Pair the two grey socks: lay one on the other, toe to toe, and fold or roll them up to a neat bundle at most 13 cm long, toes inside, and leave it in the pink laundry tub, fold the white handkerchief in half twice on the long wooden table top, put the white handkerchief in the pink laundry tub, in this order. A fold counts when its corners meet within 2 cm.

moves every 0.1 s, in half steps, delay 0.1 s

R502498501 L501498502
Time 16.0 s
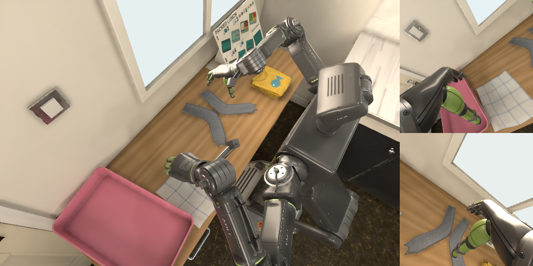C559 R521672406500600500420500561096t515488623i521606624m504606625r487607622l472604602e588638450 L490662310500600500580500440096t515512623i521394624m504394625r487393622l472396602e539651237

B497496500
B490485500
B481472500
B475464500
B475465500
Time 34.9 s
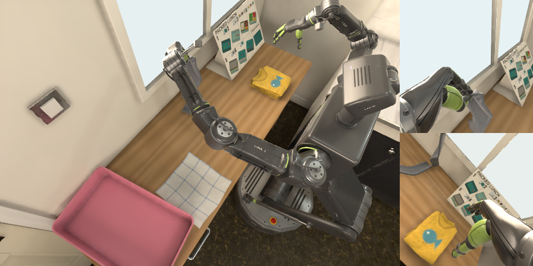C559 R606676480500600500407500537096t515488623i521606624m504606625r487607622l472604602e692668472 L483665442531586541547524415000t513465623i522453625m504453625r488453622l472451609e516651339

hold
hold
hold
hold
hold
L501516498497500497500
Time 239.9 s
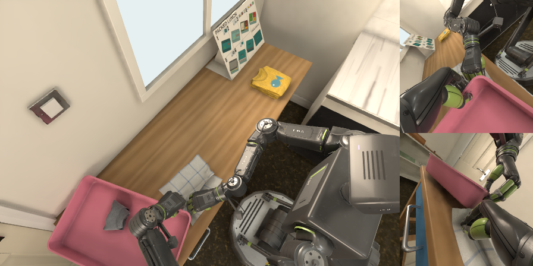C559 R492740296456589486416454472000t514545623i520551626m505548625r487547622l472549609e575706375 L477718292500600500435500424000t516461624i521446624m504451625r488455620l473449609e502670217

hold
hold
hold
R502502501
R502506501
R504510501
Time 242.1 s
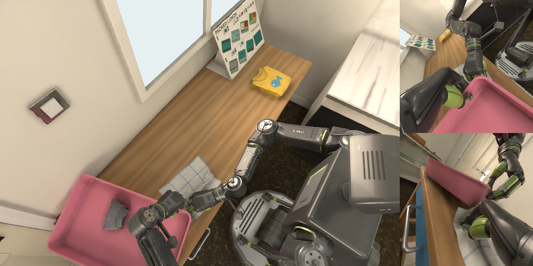C559 R492740296455588485417452472000t516546622i522552626m508550626r487547622l472549609e575708375 L477716292500600500435500424000t516461624i521446624m504451625r488455620l473449609e502669217

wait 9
R503516503
R503520503
R503522503
R503526505e506518493 L502490501
L500488500
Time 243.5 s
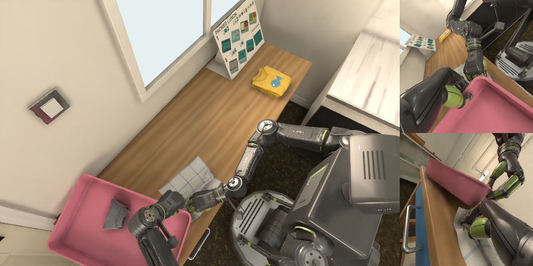C559 R492740296454587485417452473000t516547622i522552626m508551626r487547622l472549609e575708375 L478715293500600500435500424000t516461624i521446624m504451625r488455620l473449609e502669217

L501486498
L501484498
L499482498
L499482498
L501480498
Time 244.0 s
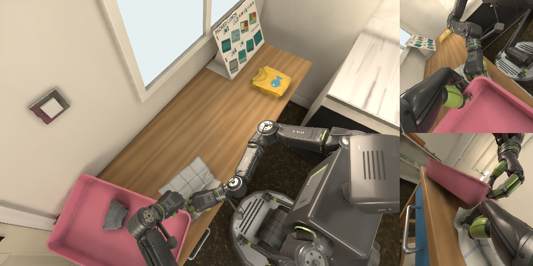C559 R492740295454587485417451472000t516547622i522552626m508551626r487547622l472549609e576709375 L477715292500600500435500424000t516461624i521446624m504450625r488455620l473449609e502669217

L501478498t504467482i499517492m500508495
L499478498
hold
L502490499
Lt502469483i499519491m502507496
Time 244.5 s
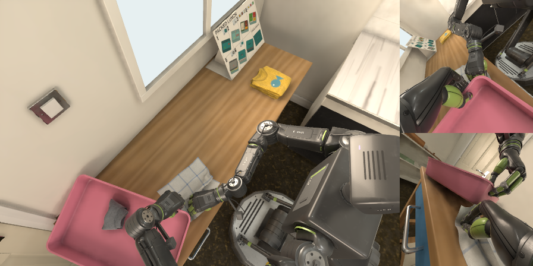C559 R492740295454587485417451472000t516548622i522553626m508551626r487547622l472549609e576710375 L477713292500600500434500424000t517459623i520445625m503451624r488455620l473449609e502669217

hold
hold
hold
Lt497468482m500504497
hold
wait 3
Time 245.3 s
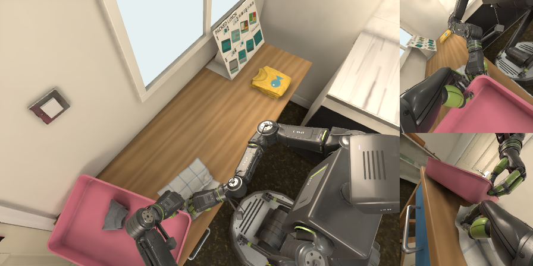C559 R492740295454587485417451472000t516548622i522553626m508551626r487547622l472549609e576710375 L477713292500600500435500424000t521460624i526445625m504453623r488455620l473449609e502669216

hold
Lt496468482i493520490m501504498
R503518505
R504502507 L502494501
R508486509500504494500 L502496501
R509468511500508494500 L504500501
R510458509500516492500 L504506501
R511466505500528487500 L504510501
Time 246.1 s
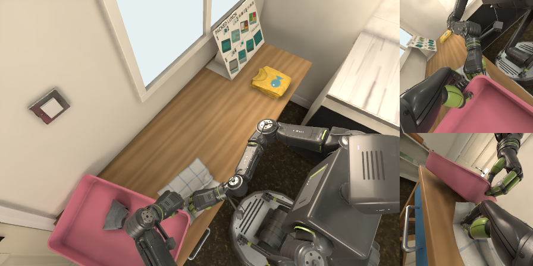C559 R493737297456589486415454475000t516547622i522552626m508550626r487547622l472549609e575707376 L476713292500600501435500424000t519459623i524445625m504451624r488455620l473449609e502669216

R510480503498530485500e479488471 L504510499t497469483i496521490
R508492502498518491500
Rm497491494r500504500l500502501
Rt503522488i498482492m496493496l501504500
Rt501514492i498487494m497495497
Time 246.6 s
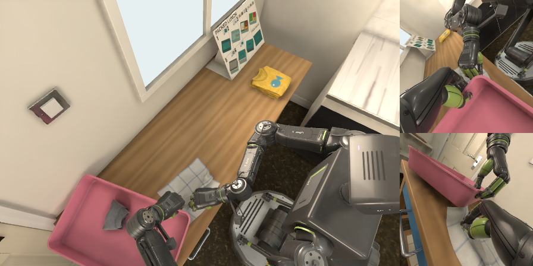C559 R495733298462592493408462492000t516547622i522552626m507550625r487547622l472549609e572705372 L477715292500600500434500425000t517459623i519445625m504450624r488455620l473449609e502669216

Rt501505496i500492497m499498499
Rt501497499i503496499m500501500 Lt498470483i501520490
Rt501496501i501498500m500501501
Rt500497501
Rt500499500
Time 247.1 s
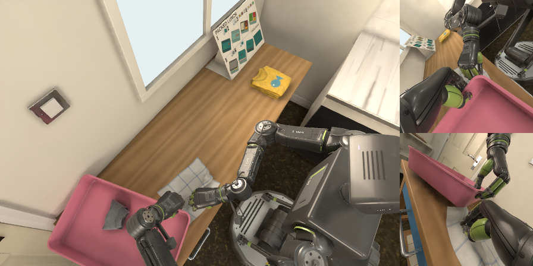C559 R495733298462592493408462491000t514543622i522552626m504550625r487550622l473553609e572705372 L477715292500600500434500425000t516459623i518445625m504450624r488455620l473449609e502669217

hold
Rr500501500l499501501
R504494501499508496500t500494502i501507502m500507501r500508501l498507502 L502500501
R506492502500516492500t500480502i501521502m500519501r499521501l498515502 L504502501
R506492502500518492500t500473501i500526501m500531501r500525501l499525500 L504502501
R506492502498518491500t501478500i499521499m500522499r501516499l501521499 L502502501
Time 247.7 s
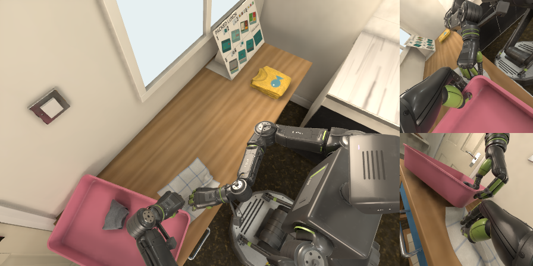C559 R495732299465593495407465497009t514534624i523559628m503558627r487560623l471560611e571705370 L477716292500600500434500425000t516459623i518445624m504450624r488455620l473449609e502669217

R508490502498518491500i499513498r501509499e484478483 L502502501
R507490504500518492500r500506499l502506499e479462486 L504502501
R505492504500518492500i500502499e482472482 L504502501
R506492502498518491500t500500501i499500499e487486480 L504502501
R506490502498518491500e487478481 Lt498470484i502520490m501506498
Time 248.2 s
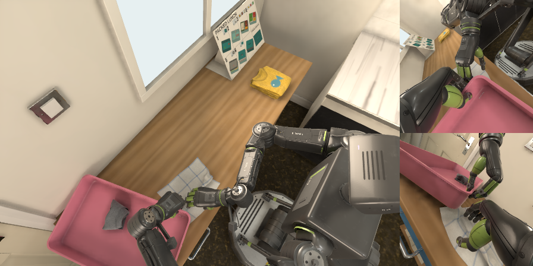C559 R496731299472596500405472513053t515512624i522581626m503580626r487580622l473582609e567699365 L477718292500600500434500425000t516459623i518445624m504450624r488455620l473449609e502670217

R507490504500518492500e485470481 L502498501
R507492504500518492500e487476480 L502500501
R505492504498518491500e490486478
R505490504498518491500e489480480 L504498501
R505492504500516492500e487472480
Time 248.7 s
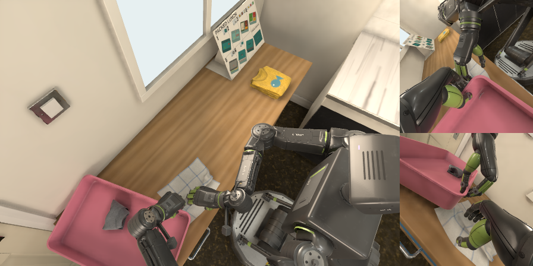C559 R498729300480598503407480530052t515513625i521581625m503580626r487581622l473582609e564694361 L477719292500600500434500425000t516459623i519445625m505450625r488455620l473449609e502670217

R507492504500516492500e489476480
R507492506498516491500e491474483 L504496501500500500500
R504494507498516491500e492474485
R504496507500514494500
R504498507501508496500
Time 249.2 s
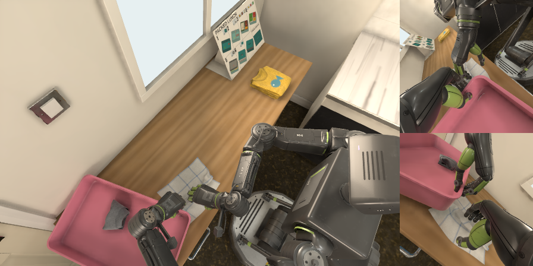C559 R499727302489599505411488545052t515513625i521581625m503580626r487581622l473582609e562687357 L477719292500600500434500424000t516459623i519445625m505450625r488455620l473449609e502670217

R503502511
R502504515
R500504513e502494509 L502496501
R502502507e499494502
R503498503500502500500
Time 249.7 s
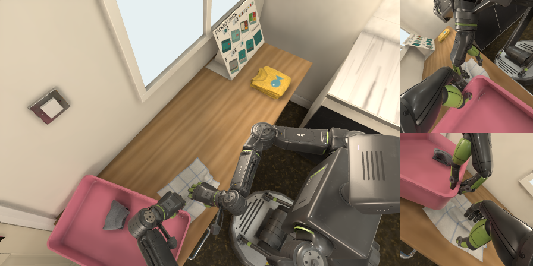C559 R499729305491599505413490548052t515513625i521581625m503580626r487581622l473582609e562686358 L477719292500600500434500424000t516459623i519445625m505450625r488455620l473449609e502670217

hold
R502498499
Rt500498500i500502500m501503500r500503500l500503500
L502492501
R502498501498496499500 L504488499
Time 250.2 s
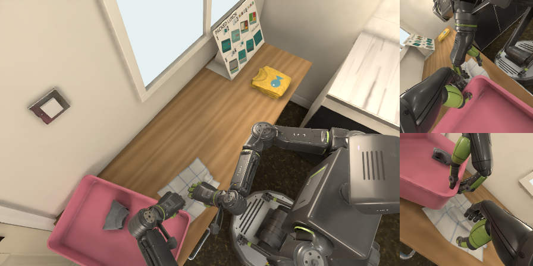C559 R499729305491599506413490549053t515513625i521581625m504581626r487581622l473583609e562686358 L477719292500600500434500424000t516459623i519445625m505450625r488455620l473449609e502670217

R492498498497484497500 L504482499
R483500495498470493500 L504478501
R477500493497462491500 L502476501t497471484m500505497r500501499
R477504493497462491500 L502478501
R483516495498472493500 L504482501
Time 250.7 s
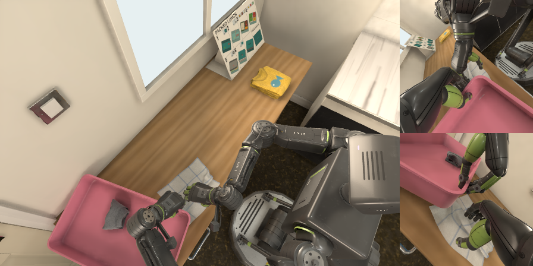C559 R495729304496600502405495531056t515511625i521582625m504583626r487583622l473585609e563686360 L477715292500600500435500424000t516459623i519445625m505450625r488455620l473449609e502669217

R490526497497486497500 L504486501
R494532498
R496532499
R497528497
R498522499
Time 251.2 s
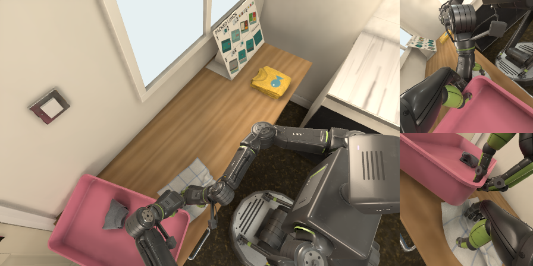C559 R492737303499600500402499518056t515511625i521582625m504583626r487584622l473585609e563690360 L477713292500600500435501424000t516459623i519445625m505450625r488456619l473449609e502669217

R500512500
hold
Rt501500500
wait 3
Rt502501500i501501501 L502494499
Rm499500500 L501494498
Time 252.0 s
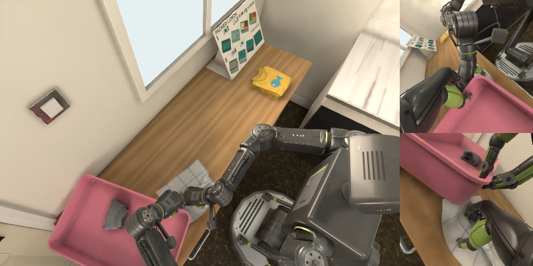C559 R491739302499600500402499518057t514510624i521583625m504583626r487584622l473585609e563692359 L477713292500600500435501424000t516459623i519445625m505450625r488456619l473449609e502669217

hold
L502496501
Rt502501500i500500499
hold
Rt501505500i499496500m501495500r500495500l500496500
Ri499495500
Rt501505500i500495500m500495500r500495500l500496500
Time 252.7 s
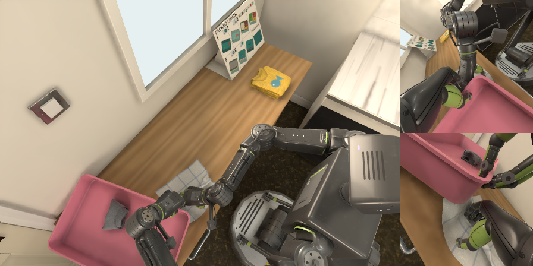C559 R491739302499600500402499518055t515511624i521582625m504581626r487581622l473583609e563692359 L477713292500600500435501424000t516459623i519445625m505450625r488455619l473449609e502669217

Rt500505500i500495500m500494500r500495500l500496500
Ri500495500m500494500r500495500l500496500
Rt501500500i500495500m500494500r500495500l500496500
R504504501502500501500i500495500m500494500r500494500l500496500
Ri500495500m500494500r500494500l500496500
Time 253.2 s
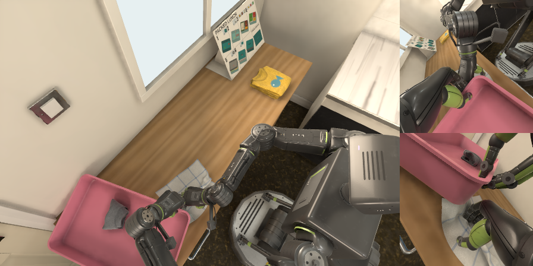C559 R491739302499600500402499518045t515514624i521576625m504572626r487573622l473577609e563692359 L477713292500600500435501424000t516459623i519445625m505450625r488455619l473449609e502669217

R506504502i499495500m500494500r500494500l500496500
Ri499495500m500494500r500494500l500496500 Lt496471484i500521489m500504498
Ri500495500m500494500r500494500l500496500
Ri500494500m500494500r500494500l500495500
Ri500494500m500494500r500494500l500495500 Li499520490
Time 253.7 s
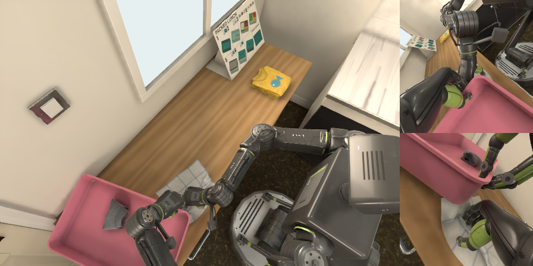C559 R491739302498600500402498517038t515513624i521571626m504562626r487564622l473570609e563692359 L477713292500600500435501424000t516459623i521445625m505450625r488456619l473449609e502669217

Ri500494499m500494499r500494500l500495500
Ri500493499m500494499r500494500l500495500
Ri500494500m500494500r500494500l500494500 Li500521490
Rm500495500r500494499l500494500
Ri499495500m500495500r500494499l500494500
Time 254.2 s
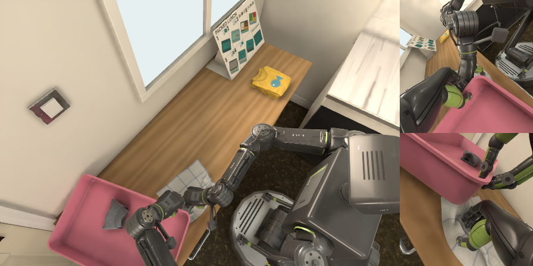C559 R491739302498600500402498517031t515513624i522564626m504554626r487554622l472562610e563692359 L477713292500600500435500424000t516459623i520445625m504450625r488455619l473449609e502669217

R506506502i499494499m500494499r500494500l500494500
Ri500494499m500494499l500494500
Ri500494500l500494500
Rl500494500
Ri500496500
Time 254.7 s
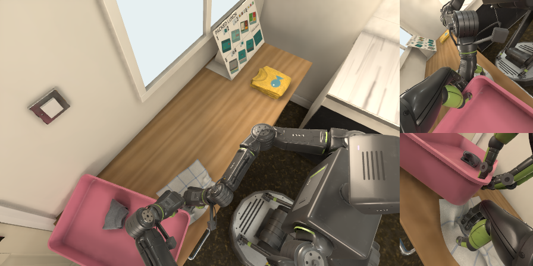C559 R490739302498600500402498518024t516513624i521557626m504548626r487547622l472552610e563692359 L477713292500600500435501424000t516459623i521445625m504450625r488455619l473449609e502669217

Rt500521498i499493497m500496498
Rt502535492i499486494m501493496
Rt499511500i500501500m500501500
Rt500508499i500498500m500500501
Rt501518494i499491497m500496498
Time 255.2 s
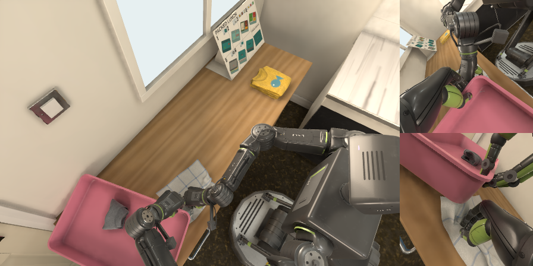C559 R491740302499600500402498518000t516533622i521550623m504544623r487547622l472549610e563692359 L477713292500600500435501424000t516459623i521445625m504450625r488455619l473449609e502669217

Rt503529487i499483493m501493496
Rt503529487i499484493
Ri499484493
Rt504529486i499483492
Rt504530486i499482492
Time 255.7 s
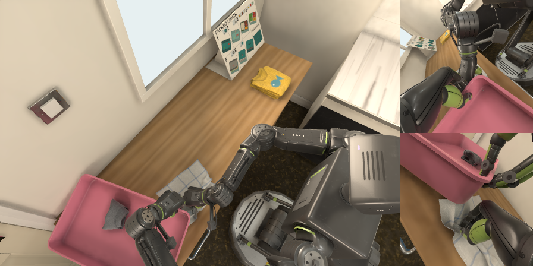C559 R491739302499600500402498518000t516536623i520547624m503543623r487547622l472549610e563692359 L477713292500600500435501424000t516459623i521445625m504450625r488455619l473449609e502669217

hold
hold
Rt504531485i498482491
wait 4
Lt496472485m500504499
hold
hold
L502490501e499492502
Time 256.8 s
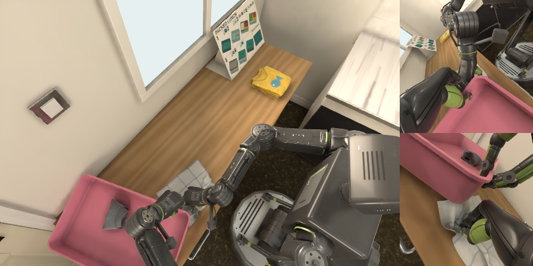C559 R491739302499600500402499518000t515536623i521546624m503543623r487547622l472549610e563692359 L477713292500600500435501424000t516459623i521445625m504450625r488455619l473449609e502669217

R504500501 L502482501e502488499
L504480501
R504498501 L504480499
L502478501
Rt504531485 L502478501
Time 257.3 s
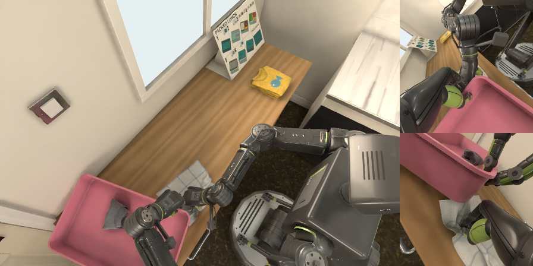C559 R491739302499600500402498518000t515536623i521546624m503543623r487547622l472549610e563692359 L477710292500600500435500424000t516459623i521445625m504450625r488455619l473449609e502667217

R506500502
hold
hold
hold
hold
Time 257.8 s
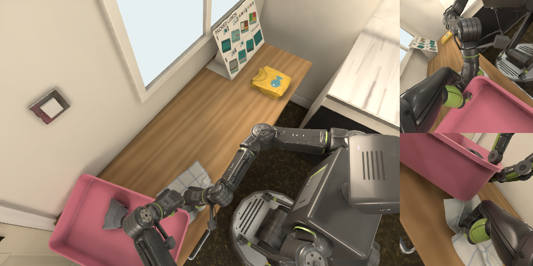C559 R491739302499600500402499518000t515536623i521546624m503543623r487547622l472549610e563692359 L477708292500600500435501424000t516459623i521445625m504450625r488456619l473449609e502667217

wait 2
L502490501
L502486501
L504482501499502502500
L504484501
L502484499
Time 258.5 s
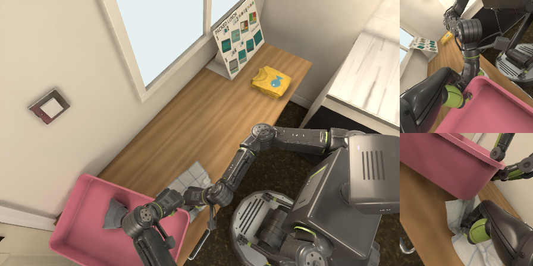C559 R491739302498600500402498518000t515536623i521546624m503543623r487547622l472549610e563691359 L477707292500600500435500424000t516459623i521445625m504450625r488456619l473449609e502666217

L502482499
Rt504531485
hold
hold
hold
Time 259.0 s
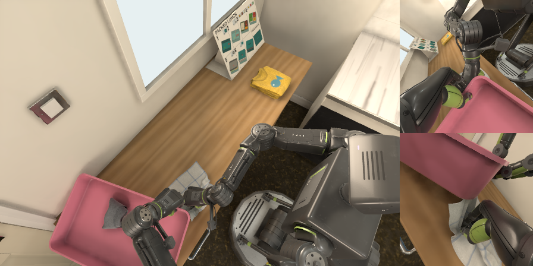C559 R491738302498600500402498518000t515536623i521546624m503543623r487547622l472549610e563691359 L477705292500600500435500424000t516459623i521445625m504450625r488456619l473449609e502666217

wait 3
L502488501
R506506502 L502484501
L504482501
R505508504501500498500 L504482499
R505510504 L502482499
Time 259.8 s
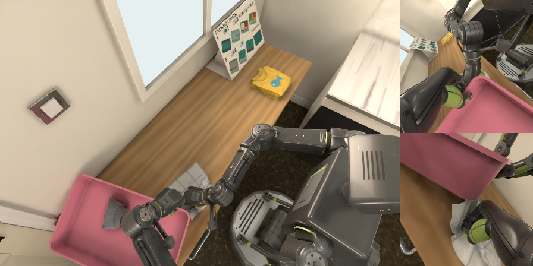C559 R491738302498600500402498518000t515537623i521546624m503543623r487547622l472549610e563691359 L477704292500600500435500424000t516459623i521445625m504450625r488456619l473449609e502666217

L502484501
L502484501
hold
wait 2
R505512504 L502484501
R505514504 L502480501
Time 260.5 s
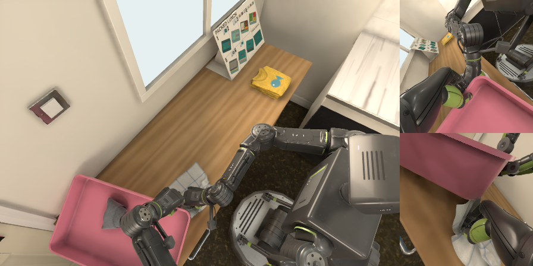C559 R491738302498600500402498517000t515537623i521546624m503544624r487547622l472549610e563691359 L477703292500600500434500424000t517460624i521445625m504450625r488456619l473449609e502665217

R507514504 L502478501t494472485
R509516505 L502476501
Re500498500 Lt503468482i499519491m501509494
R507516506
hold
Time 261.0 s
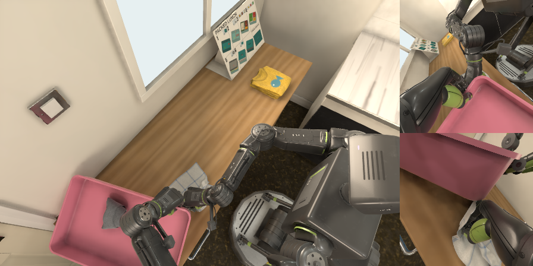C559 R491739302498600499402498517000t515537623i521546624m503544624r487547622l472549610e563691359 L477702292500600500435500424000t517459623i520444625m504449626r488456619l473449609e502665218

Lt501470483
hold
hold
hold
hold
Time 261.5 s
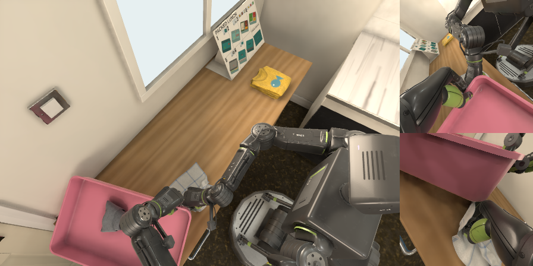C559 R491739302498600499402498517000t515537623i521546624m503544624r487547622l472549610e563691359 L477702292500600501434501425000t518458623i517444625m505448626r488456619l473449609e502665218

hold
hold
hold
hold
hold
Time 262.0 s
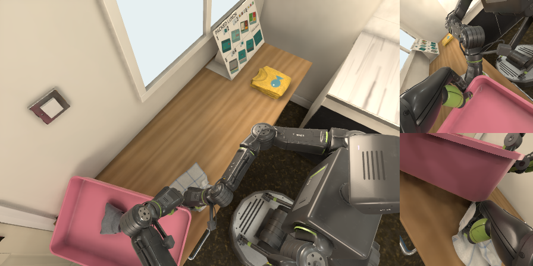C559 R490739302498600499402498517000t515538623i521546624m503544624r487547622l472549610e563691359 L477701292500600501434501425000t518458623i517444625m505448626r488456619l473449609e502665218

hold
hold
hold
hold
hold
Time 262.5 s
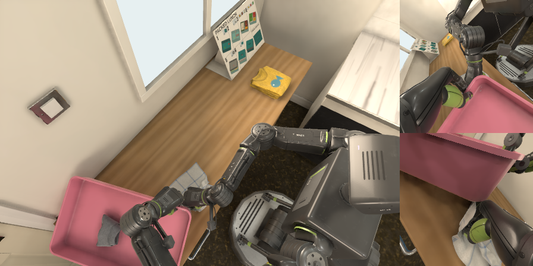C559 R490739302498600499402498517000t515538623i521546624m503544624r487547622l472549610e563691359 L477701292500600501434501425000t518458623i517444625m505448626r488456619l473449609e502665218

hold
hold
hold
hold
hold
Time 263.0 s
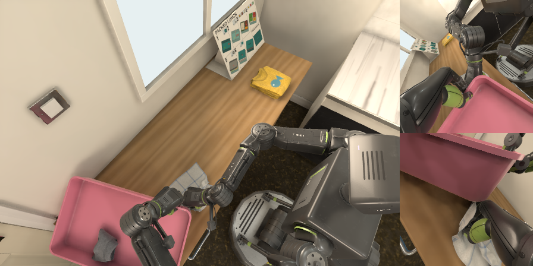C559 R490739302498600499402498517000t515538623i521546624m503544624r487547622l472549610e563691359 L477702292500600501434501425000t518458623i517444625m505448626r488456619l473449609e502665218

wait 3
R504504507 L503496503
R503496509 L505508510
R511494518 L505512512
R522494525 L507514512
R524494530 L508516515
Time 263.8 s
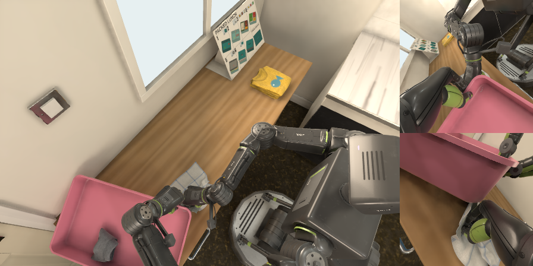C559 R491738303499600500402499517000t515538623i521547624m503544624r487547622l472549610e564690361 L477704294500600501434501425000t518458623i517445625m505448625r488456619l473449609e501666218

R523494528 L508520515t502470483m499509495
R522492525 L506522514
R520492525 L506524514
R517494522 L506526516e498502506
R513496519 L506526514e498500506
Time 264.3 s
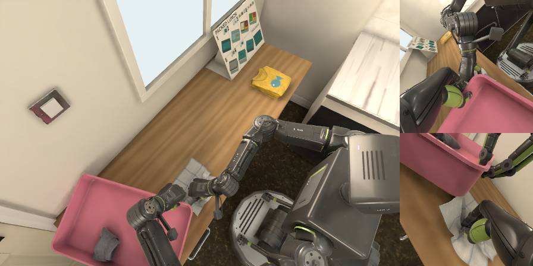C559 R497737311499600500402499518000t515538623i521547624m503544624r487547622l472549610e567691370 L478710298500600500434500425000t518457623i516445625m503450625r488456619l473449609e500667220

R512496516 L506524514
R511496512 L508526515500498500500
R508498509 L507524512
R507498506 L505520510
R505498506 L504518507
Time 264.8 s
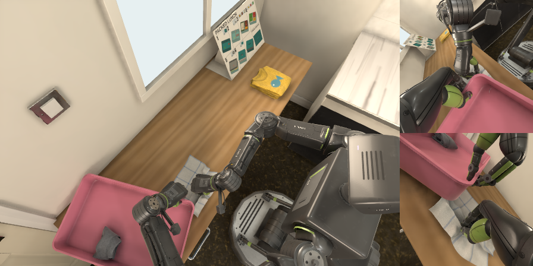C559 R499737315499600500402499518000t515538623i521547624m503544624r487547622l472549610e569691374 L479718301500600500435500424000t518457622i516444625m503450624r488456619l473449609e499669223

L505512506
L503506503t501472484i503520491m502507496
hold
hold
Li497521490m501504498
